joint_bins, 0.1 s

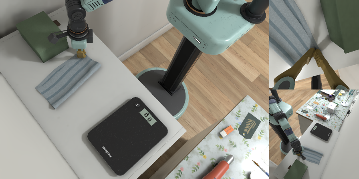R joints 25 79 39 0 60 11, 439 -180 15, 3 -2 -100, -59 -80 0, 0. Torso joints 793. Camera 658 249 728, -35 -25 -90, -74 66 11

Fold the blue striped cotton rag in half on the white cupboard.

128 128 129 128 128 128 0 128
